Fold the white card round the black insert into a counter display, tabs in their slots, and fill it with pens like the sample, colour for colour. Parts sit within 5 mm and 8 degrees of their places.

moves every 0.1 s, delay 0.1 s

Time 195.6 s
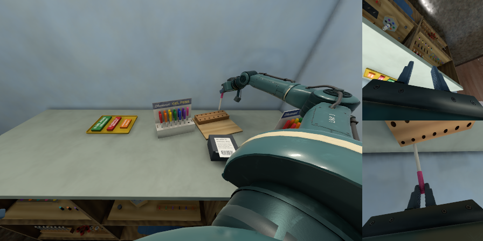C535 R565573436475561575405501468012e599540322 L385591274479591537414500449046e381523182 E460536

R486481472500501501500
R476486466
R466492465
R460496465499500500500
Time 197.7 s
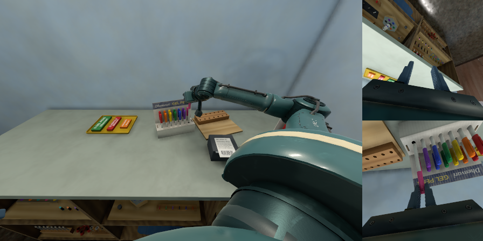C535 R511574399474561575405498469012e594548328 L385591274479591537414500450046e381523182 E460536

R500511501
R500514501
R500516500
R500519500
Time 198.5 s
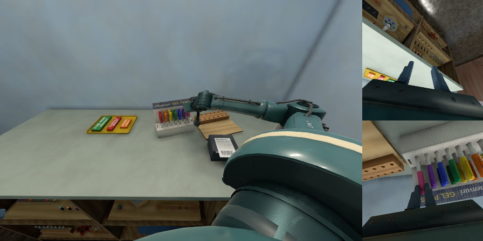C535 R510587400475561575405499469013e593551328 L385591274479591537414500449046e381523182 E460536

hold
hold
hold
hold
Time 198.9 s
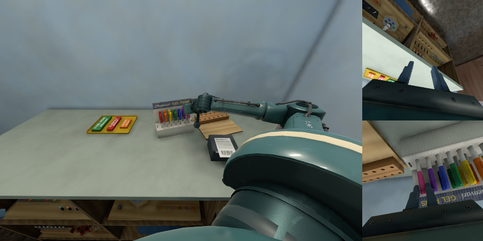C535 R510589400475561575405499469017e593552328 L385591274479591537414500449046e381523182 E460536

hold
hold
hold
R503493492
R505485482500500500506
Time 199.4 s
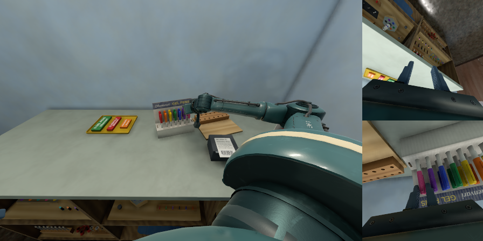C535 R510589400475561575405499469017e593552328 L385591274479591537414500450046e381523182 E460536

R504478473
R501475466499500499515
R495473463
R490474463500500500509
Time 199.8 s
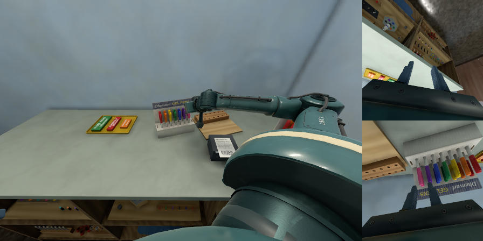C535 R512580388475562575405499469032e597544324 L385591274479591537414500449046e381523182 E460536

R490479469
R493485477
R496493488
hold
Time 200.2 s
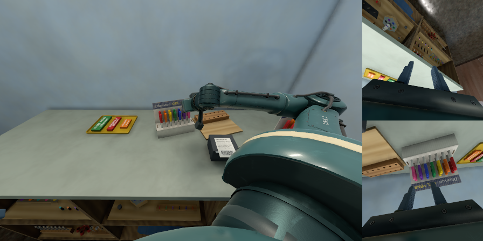C535 R508571375475561575405499469041e597544325 L385591274479591537414500449046e381523182 E460536

R500500500
hold
hold
hold
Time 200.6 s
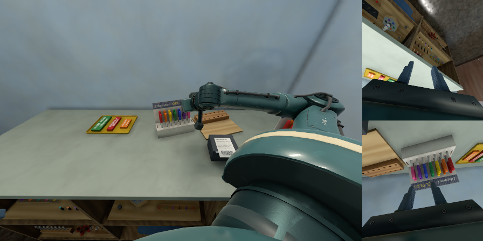C535 R508570374475562575405499469041e597544325 L385591274479591537414500450046e381523182 E460536

hold
hold
hold
hold
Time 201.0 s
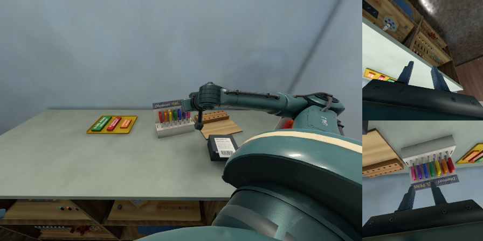C535 R508570374475562575405499469041e597544325 L385591274479591537414500450046e381523182 E460536

done
